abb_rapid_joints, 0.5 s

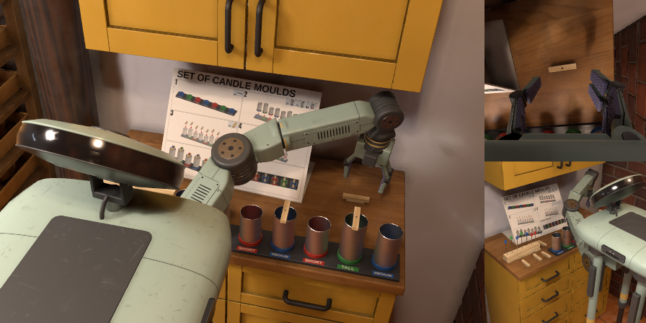R joints 13 112 87 56 85 103 -59, 732 -418 98, 21 5 -98, -16 -98 -9, 84. Torso joints 612. Camera -478 -339 1017, 78 16 -60, 22 -97 3
MoveAbsJ [13.4,112.4,87.5,55.9,85.5,103.0,-59.0], vmax, fine, tool0;
g_MoveTo 84.0;
Set_torso [611.8];

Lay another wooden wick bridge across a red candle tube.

MoveAbsJ [14.6,111.6,88.1,48.4,85.2,103.4,-61.5], vmax, fine, tool0;
